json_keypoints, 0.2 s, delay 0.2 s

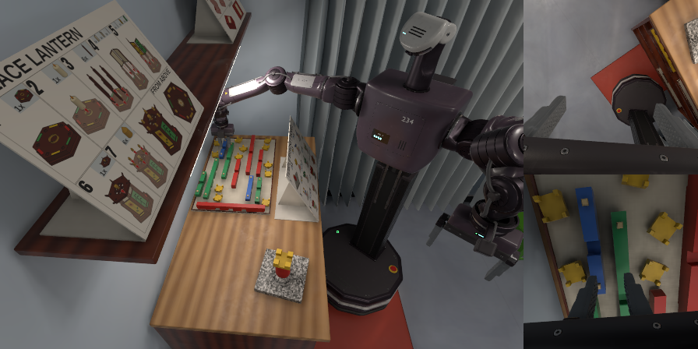R 293 -757 886, -1 1 -100, -63 78 1, 32. L 458 306 1233, 0 1 -100, 0 -100 -1, 110. Base. Camera 981 235 1806, -50 -52 -69, -70 71 -3
{"right": {"points": [293.5, -758.1, 1006.4, 309.1, -777.2, 886.0, 276.2, -736.5, 886.7]}, "left": {"points": [457.8, 305.1, 1353.0, 458.3, 240.8, 1232.6, 458.1, 370.8, 1233.5]}, "base": [0.0, 0.0, 0.000]}

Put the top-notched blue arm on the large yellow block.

{"right": {"points": [267.8, -807.4, 995.7, 283.0, -826.0, 875.6, 251.6, -788.0, 875.8]}, "left": {"points": [458.3, 305.1, 1353.0, 458.9, 240.8, 1232.6, 458.7, 370.8, 1233.3]}, "base": [0.0, -0.1, 0.000]}
